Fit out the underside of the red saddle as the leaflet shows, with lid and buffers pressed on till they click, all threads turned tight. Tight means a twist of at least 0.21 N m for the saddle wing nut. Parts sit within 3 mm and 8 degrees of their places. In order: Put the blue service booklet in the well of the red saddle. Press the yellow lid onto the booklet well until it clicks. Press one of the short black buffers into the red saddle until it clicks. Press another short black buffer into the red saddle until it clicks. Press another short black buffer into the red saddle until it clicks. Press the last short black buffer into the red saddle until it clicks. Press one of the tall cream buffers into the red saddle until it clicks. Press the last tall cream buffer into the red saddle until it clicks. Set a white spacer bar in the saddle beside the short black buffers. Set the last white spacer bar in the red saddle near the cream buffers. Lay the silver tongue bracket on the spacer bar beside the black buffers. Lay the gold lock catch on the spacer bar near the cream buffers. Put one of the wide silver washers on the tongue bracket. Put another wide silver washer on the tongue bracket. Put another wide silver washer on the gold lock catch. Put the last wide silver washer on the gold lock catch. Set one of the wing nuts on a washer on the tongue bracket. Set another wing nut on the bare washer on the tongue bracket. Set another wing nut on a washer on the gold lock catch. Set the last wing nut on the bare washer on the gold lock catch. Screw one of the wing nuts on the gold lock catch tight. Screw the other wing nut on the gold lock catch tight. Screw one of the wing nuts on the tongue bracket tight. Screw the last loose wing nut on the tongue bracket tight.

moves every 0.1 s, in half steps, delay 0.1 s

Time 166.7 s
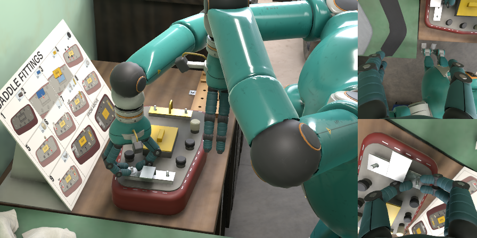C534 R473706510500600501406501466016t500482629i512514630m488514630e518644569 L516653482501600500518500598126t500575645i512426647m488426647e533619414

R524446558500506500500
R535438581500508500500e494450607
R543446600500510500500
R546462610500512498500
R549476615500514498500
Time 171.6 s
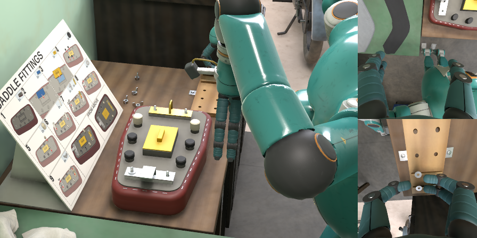C534 R531713633500600501402500519022t500480629i512519630m488519631e596631664 L521653477501600500518500598126t500575645i512426647m488426647e537619408

R498546500
R500528500
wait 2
Rt500500501
Rt500504501i500496500m500496500
Rt500505501i500495500m500495500
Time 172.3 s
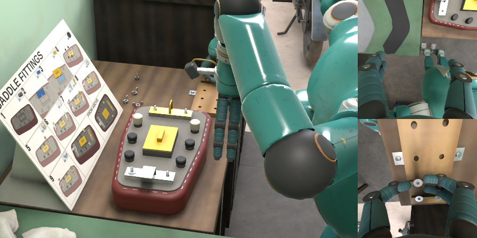C534 R531721633500600501402500518022t500480629i512519630m488519631e593634664 L521653477501600500518500598126t500575645i512426647m488426647e537619408

Rm500495500
R498502500t500503500i500495500m500495500
Rt500503500i500495500m500495500
Ri500495500m500495500
Rt500503501i500495500m500495500
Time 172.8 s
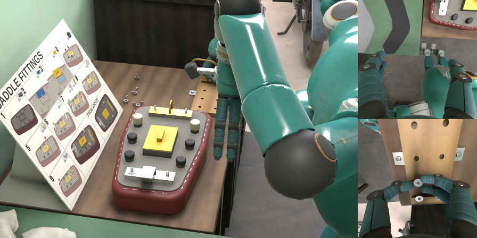C534 R531721633500600501402500518010t500485629i512512630m488512631e593634664 L521653477501600500518500598126t500575645i512426647m488426647e537619408

Rt500500501i500495500m500495500
Rt500498501i500495500m500495500
Rt500499500i500499499m500499499
Rt500503499i500498498m500498498
Rt500504498
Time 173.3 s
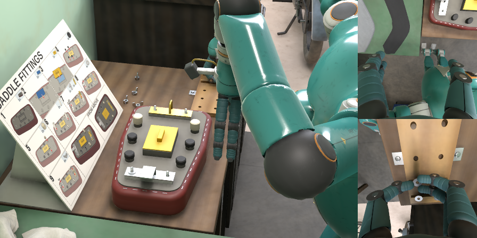C534 R531721633500600501402500518006t500485629i512508631m488508631e593634664 L521653477501600500518500598126t500575645i512426647m488426647e537619408

Rt500504499
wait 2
R496480486500502500500
R491458469500506500500
R482442444500510500500
R477434420500516500500
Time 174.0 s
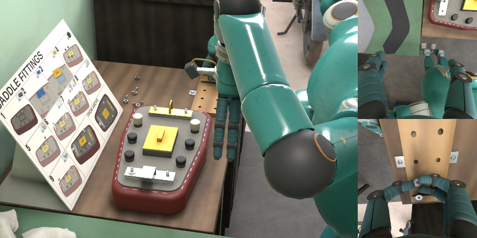C534 R530716630500600501402500521006t500486629i512509631m488509631e592634664 L521653477501600500518500598126t500575645i512426647m488426647e537619408

R472430407500522500500
R471434401500526498500e415492481
R468444395500530498500e404488468
R466456391500532500500
R465472385498534500500
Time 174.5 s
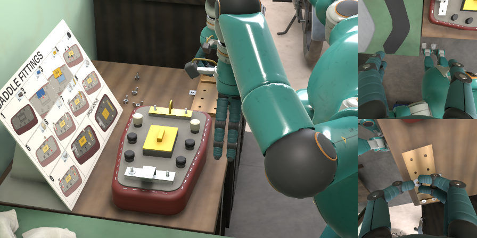C534 R522699606500600502409500540006t500486629i512509631m488509631e573632659 L521653477501600500518500598126t500575645i512426647m488426647e537619408

R465480383498534500500
R465490383500536500500e395496425
R463496383500538500500e402492414
R463500381498538500500e411496407
R463500381498536500500e421500402
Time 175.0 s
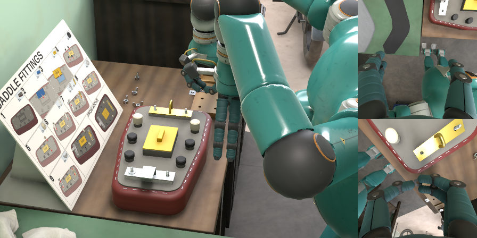C534 R513694574501600502426499568006t500486629i512509631m488509631e544631641 L521653477501600500518500598126t500575645i512426647m488426647e537619408

R465500383498536500500e430498395
R465502383500536500500e440498394
R463500381500534502500e450498389
R463502381498530502500e459502386
R465504383498528500500e469504385
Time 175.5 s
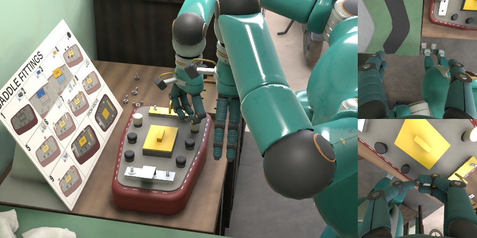C534 R503694542501600502453499588006t500486629i512509631m488509631e526631612 L521653477501600500518500598126t500575645i512426647m488426647e537619408

R465510385498526500500
R468520395500522502500
R472526409500518502500
R479526434498512502500
R485522459498508502500
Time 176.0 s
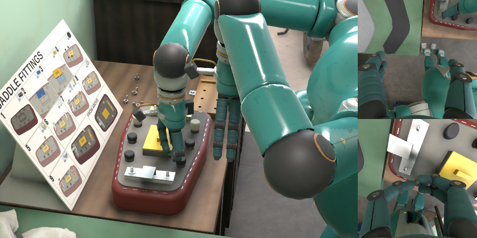C534 R494698513501600502474498596006t500486629i512509631m488509631e521634582 L521653477501600500518500598126t500575645i512426647m488426647e537619408

R492514481
hold
hold
hold
hold
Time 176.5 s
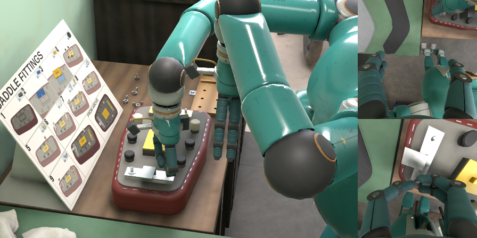C534 R492701507500600501477499597006t500486629i512509631m488509631e521637575 L521653477501600500518500598126t500575645i512426647m488426647e537619408

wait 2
R502506500
R502512498
R502516498
R500516500
R500518500
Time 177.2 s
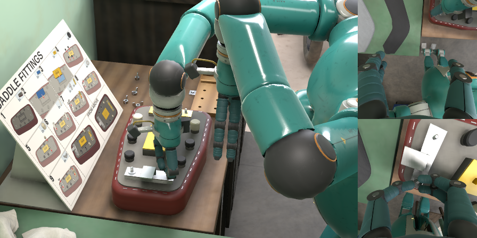C534 R493704507500600501477499597006t500486629i512509631m488509631e521638575 L521653477501600500518500598126t500575645i512426647m488426647e537619408

R500516500
R500510500
hold
hold
hold
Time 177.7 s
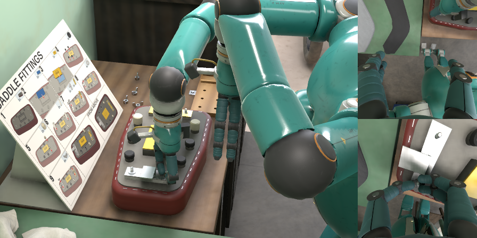C534 R493707507500600501477499597006t500486629i512509631m488509631e521639575 L521653477501600500518500598126t500575645i512426647m488426647e537619408

hold
R500498500
Rt500499499i500503499m500503499
R500496500t500495501i500508500m500508500
Rt500494500i500510500m500510500
R500498500i500510501m500510501
R500496502t500497500i500505500m500505500
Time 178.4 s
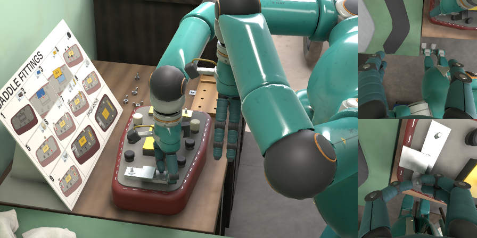C534 R493706507500600501477499597017t500482629i512516631m488516631e521639575 L521653477501600500518500598126t500575645i512426647m488426647e537619408

R506480513500498500500
R513466529500494500500
R526458555500490500500i500499500
R537458582500486498500
R543470602500480498500
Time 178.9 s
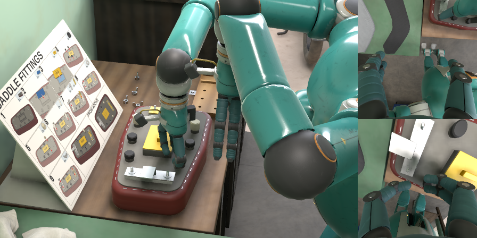C534 R497699516500600501472499596023t500480629i512519631m488519631e521635583 L521653477501600500518500598126t500575645i512426647m488426647e537619408

R548484607500476498500
R550494609500474500500e529488614
R550500611502472500500e539488612
R550502611502470498500
R548500611502470498500
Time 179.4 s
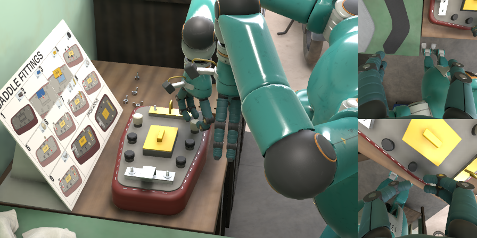C534 R510695545500600501450499587022t500480629i512519631m488519631e527630614 L521653477501600500518500598126t500575645i512426647m488426647e537619408

R545502614502468498500
R539500614502468498500
R531500617500468498500
R525500618500466500500e594500586
R517500619502466500500e599494576
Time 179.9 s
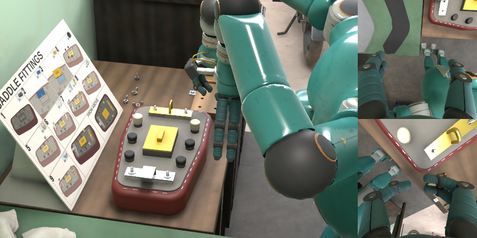C534 R520695576500600501427500568022t500480629i512519631m488519631e546632642 L521653477501600500518500598126t500575645i512426647m488426647e537619408

R511500619502466500500e602498565
R505500622502468498500e598502554
R501502623502468500500e595498542
R499508621500470500500e588498531
R499514619500472500500e579496522
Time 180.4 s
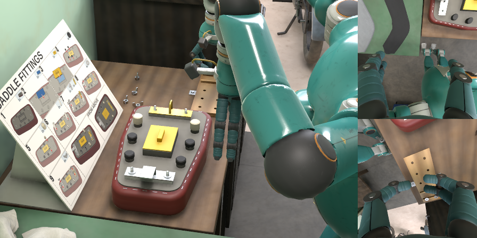C534 R522696609500600501410500543022t500480629i512519631m488519631e573631659 L521653477501600500518500598126t500575645i512426647m488426647e537619408

R501528617502474500500
R498534613502476502500
R499542603502478500500
R499544587502482500500
R501538562502488500500
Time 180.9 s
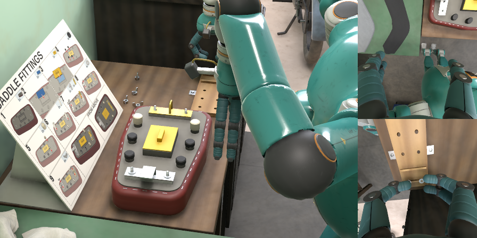C534 R522704638501600501403501523022t500480629i512519631m488519631e590632664 L521653477501600500518500598126t500575645i512426647m488426647e537619408

R500526538
R500512518500498502500
R499504506
hold
hold
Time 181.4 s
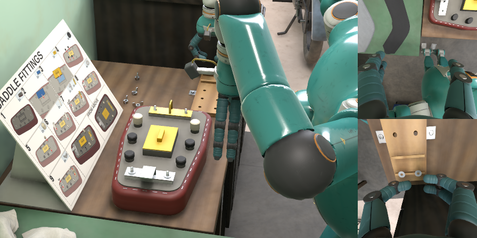C534 R522709646500600501402500519022t500480629i512519631m488519631e593633664 L521653477501600500518500598126t500575645i512426647m488426647e537619408

hold
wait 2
R500524498
R498550498
R498558500
R498548500
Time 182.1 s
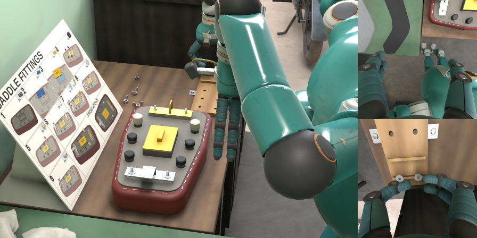C534 R522716646500600501402500519022t500480629i512519631m488519631e591634664 L521653477501600500518500598126t500575645i512426647m488426647e537619408

R500528500
hold
R500502500
hold
Rt500503501i500496500m500496500
Rt500504501i500495500m500495500
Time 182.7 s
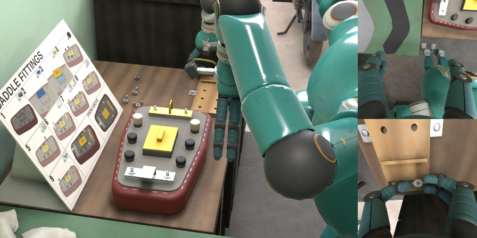C534 R522721646500600501402500519022t500480629i512519631m488519631e589636664 L521653477501600500518500598126t500575645i512426647m488426647e537619408

Ri500495500m500495500
Rt500503501i500495500m500495500
Rt500503501i500495500m500495500
Ri500495500m500495500
Rt500503500i500495500m500495500
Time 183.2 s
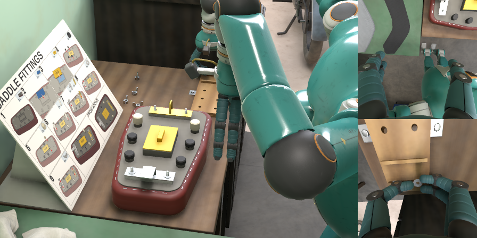C534 R522721645500600501402500519010t500485629i512511631m488512631e590636664 L521653477501600500518500598126t500575645i512426647m488426647e537619408

Rt500499500i500495500m500499500
Rt500501499i500498499m500499499
Rt500503499i500498498m500498498
Rt500503499
Rt500503499i500498498m500497499
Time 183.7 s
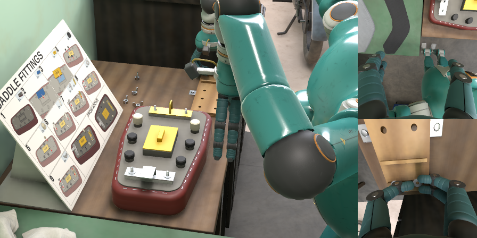C534 R522721646500600501402500519006t500486629i512508631m488509630e589636664 L521653477501600500518500598126t500575645i512426647m488426647e537619408

hold
hold
R493480487500502500500
R484456468500506500500
R469436441500514500500
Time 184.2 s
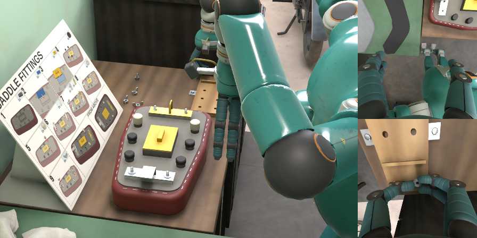C534 R521718644500600501402500520006t500486629i512508630m488509630e589636664 L521653477501600500518500598126t500575645i512426647m488426647e537619408

R459428422500520498500e450490485
R452426409500528498500e432488483
R449432403500532500500e423490476
R446446397498536500500
R444458393498538500500
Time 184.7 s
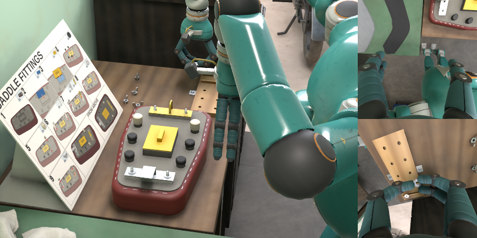C534 R509700621501600502409500542005t500486629i512508630m488508630e575634660 L521653477501600500518500598126t500575645i512426647m488426647e537619408

R440470390500538500500
R439484388500538500500
R439494386500536500500e406496428
R439502386498532500500
R442510394498528500500
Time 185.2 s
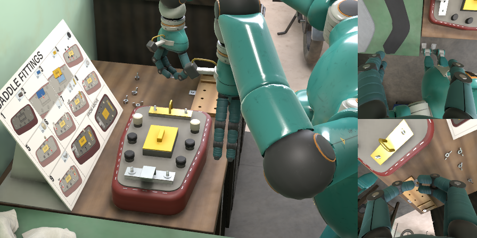C534 R493694591501600501429500570005t500486629i512508630m488508630e548634645 L521653477501600500518500598126t500575645i512426647m488426647e537619408

R450520407500522500500
R467528439500512502500
R485536471500506502500
R495526492
hold
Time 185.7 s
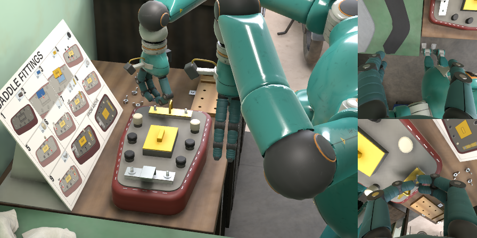C534 R484701574501600502440500580005t500486629i512508630m488508630e533637629 L521653477501600500518500598126t500575645i512426647m488426647e537619408

hold
hold
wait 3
R500508500
R500514500
R500518500
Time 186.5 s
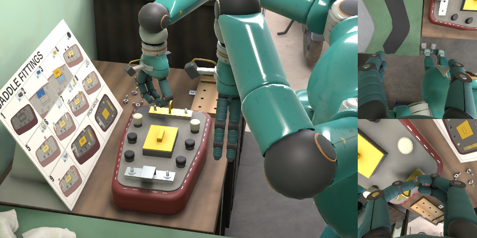C534 R484702573501600501439499580005t500486629i512508630m488508630e533638629 L521653477501600500518500598126t500575645i512426647m488426647e537619408

R498518500
R500518500
R500516500
R500510500
hold
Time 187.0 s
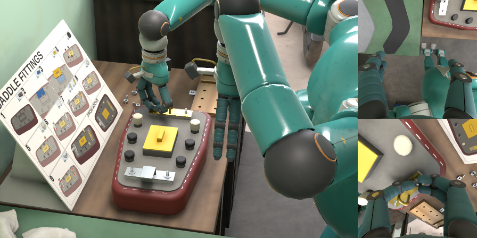C534 R484706573501600501439500579005t500486629i512508630m488508630e533640629 L521653477501600500518500598126t500575645i512426647m488426647e537619408

hold
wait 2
Rt500502500i500499500m500499500
R500498500t500501500i500499500m500499500
Rt500498500i500502500m500502500
R500496500t500496500i500503500m500503500
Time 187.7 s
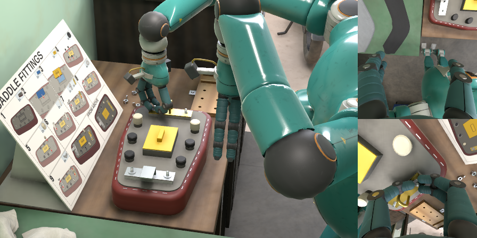C534 R483707573501600501439500579005t500486629i512508630m488509630e533641629 L521653477501600500518500598126t500575645i512426647m488426647e537619408

Rt500495500i500505500m500505500
R500494500t500494500i500509500m500509500
R502476504500502500500t500497500
R509456513500508500500
R528442539500528502500
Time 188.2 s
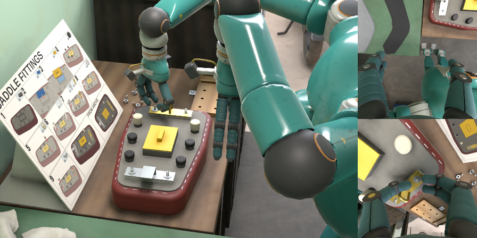C534 R484703574501600501440499580020t500480629i512517630m488517630e533639629 L520653477501600500518500598126t500575645i512426647m488426647e537619408

R547440565500552500500e557456560
R560448586498574500500m500501500
R567466595500588500500
R569482597500596500500
R567492595500600500500
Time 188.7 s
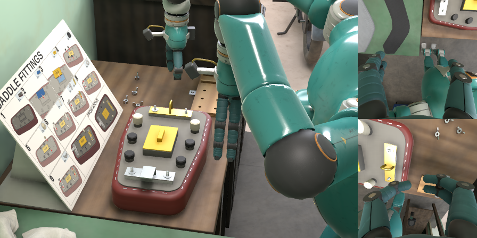C534 R498690594499600501497499600022t500480629i512518630m488519630e549630645 L521653477501600500518500598126t500575645i512426647m488426647e537619408

R565500593500602498500
R564508590500604498500e595490542
R564518590500604500500
R562528590500602500500
R562544592500600500500
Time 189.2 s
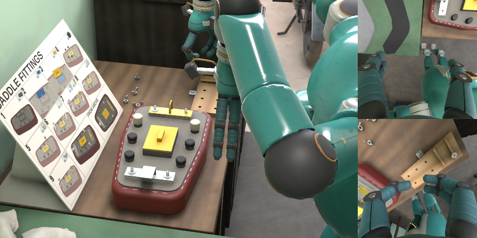C534 R516692619499600501580500560022t500480629i512518630m488519630e576628659 L521653477501600500518500598126t500575645i512426647m488426647e537619408

R562554590500596500500
R555558580500582500500
R548556569500564500500
R536546552502544500500
R524532534502526500500
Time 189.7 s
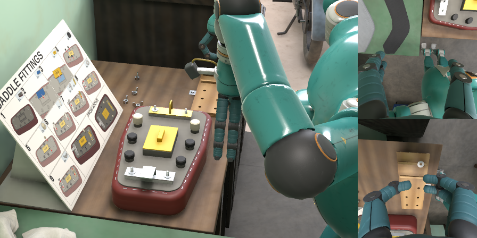C534 R531706641500600501599500489022t500480629i512518630m488519630e598629664 L521653477501600500518500598126t500575645i512426647m488426647e537619408

R510516517500512500500
R503504506
hold
hold
hold
hold
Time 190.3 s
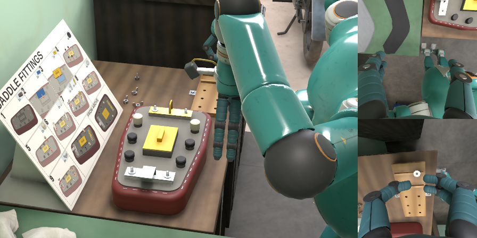C534 R533709644500600501598500481022t500480629i512518630m488519630e602629664 L521653477501600500518500598126t500575645i512426647m488426647e537619408

hold
R498526500
R498550500
R498556502500498498500
R498546502
R500528500
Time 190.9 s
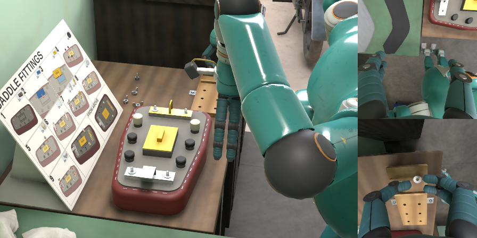C534 R532719644501600501598499482022t500480629i512518630m488519630e599631664 L521653477501600500518500598126t500575645i512426647m488426647e537619408

hold
hold
Rt500499501
Rt500504501i500496500m500496500
Rm500495500
Ri500495500
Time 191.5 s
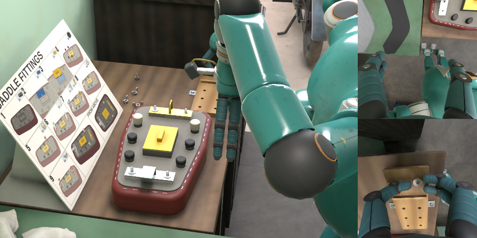C534 R532721644501600501598500482019t500482629i512517630m488518630e597632664 L521653477501600500518500598126t500575645i512426647m488426647e537619408

Rt500503500i500495500m500495500
Rt500503500i500495500m500495500
Ri500495500m500495500
Rt500503501i500495500m500495500
Rt500503501i500495500m500495500
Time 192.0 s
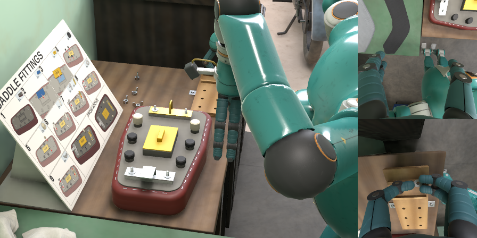C534 R532721644501600501598500482008t500486629i512511630m488511631e597632664 L521653477501600500518500598126t500575645i512426647m488426647e537619408

Rt500498501i500495500m500495500
Rt500499500i500498500m500497499
Rt500502498i500499498m500498498
Rt500504498i500499498m500498498
hold
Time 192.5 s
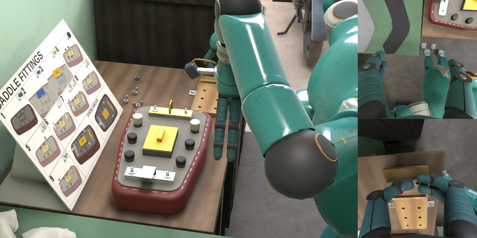C534 R532721644501600501598499482006t500486629i512508631m488509631e598632664 L521653477501600500518500598126t500575645i512426647m488426647e537619408

Rt500504499i500497499m500497498
R500502502
hold
hold
R495482489500498500500
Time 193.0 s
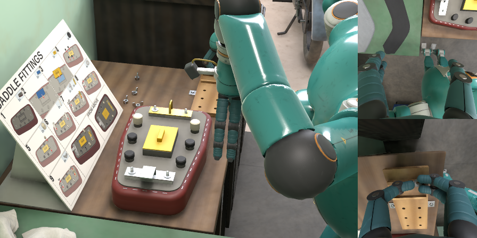C534 R532721644501600501598500482005t500486629i512508631m488509631e597632664 L521653477501600500518500598126t500575645i512426647m488426647e537619408

R489460471500494500500
R478442444500486500500
R469434421500478500500e459490494
R464434407500468500500e441490490
R461440402500464498500e428490488
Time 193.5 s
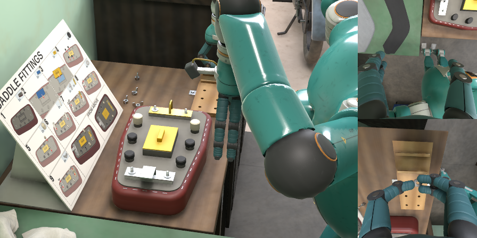C534 R527708630500600502600500495005t500486629i512508631m488509631e593631664 L521653477501600500518500598126t500575645i512426647m488426647e537619408

R458456396500460498500e411492480
R456466392498458500500
R455482388498458500500
R455492386500458500500
R453496386500460500500
